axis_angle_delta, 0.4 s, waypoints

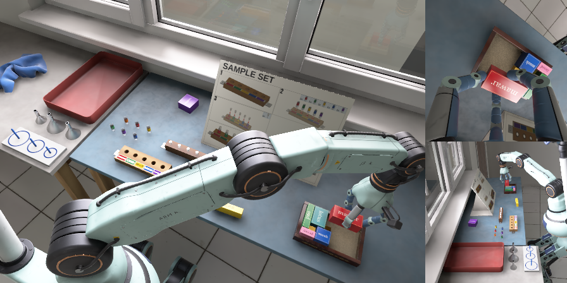R 340 -549 81, -18 2 -98, 0 100 1, 42, tips 0 -28 146, 27 15 146, -25 15 147. Base. Camera -130 -317 830, 57 24 -78, 41 -91 2

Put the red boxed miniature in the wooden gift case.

position: 0.0 0.0 -1.4; rotation: 0.89 -0.46 0.00 1.0; gripper: 2.8; thumb: 0.0 0.3 -0.1; index: -0.7 -0.3 -0.2; middle: 0.7 -0.2 -0.2
